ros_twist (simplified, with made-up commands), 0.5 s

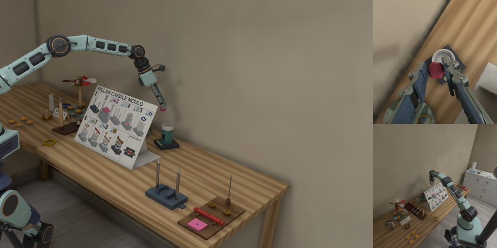R 541 -593 217, 14 -46 -87, -96 -28 -1, 28. Base. Camera -1175 -1019 798, 92 16 -36, 20 -98 7

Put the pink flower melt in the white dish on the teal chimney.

twist: {linear: {x: 0.000, y: 0.000, z: 0.000}, angular: {x: 0.00, y: 0.00, z: 0.00}}
gripper: {position: 0.024}
cmd_vel: {linear: {x: -0.012, y: -0.018}, angular: {z: 0.004}}
